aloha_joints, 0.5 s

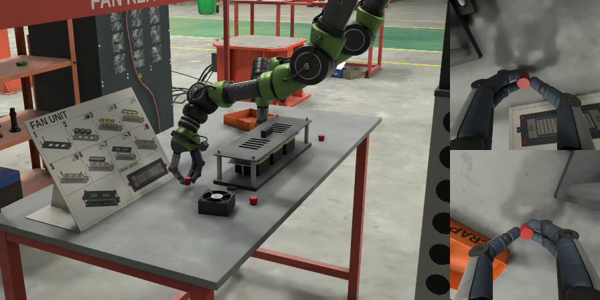R joints -4 18 56 -42 -68 -92, 576 -257 30, 0 0 -100, -34 94 0, 12, tips 0 -15 143, 12 13 145, -12 16 145. L joints 1 16 59 -41 -65 -97, 570 296 31, 0 0 -100, 34 94 0, 12, tips 0 15 143, 12 -13 145, -12 -15 145. Torso joints 836. Base. Camera -259 1625 647, 44 -84 -32, -89 -46 -1
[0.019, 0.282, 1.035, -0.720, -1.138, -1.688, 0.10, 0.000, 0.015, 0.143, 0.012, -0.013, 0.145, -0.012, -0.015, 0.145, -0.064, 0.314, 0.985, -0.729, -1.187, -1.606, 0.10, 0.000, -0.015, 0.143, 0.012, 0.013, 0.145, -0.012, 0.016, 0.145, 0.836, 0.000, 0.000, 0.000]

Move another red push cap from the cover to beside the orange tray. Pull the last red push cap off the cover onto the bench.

[0.019, 0.297, 0.974, -0.736, -1.100, -1.650, 0.00, 0.000, -0.014, 0.127, 0.012, 0.009, 0.134, -0.012, 0.010, 0.132, -0.065, 0.330, 0.924, -0.744, -1.151, -1.569, 0.00, 0.000, 0.013, 0.127, 0.012, -0.009, 0.134, -0.012, -0.010, 0.132, 0.836, 0.000, 0.000, 0.000]
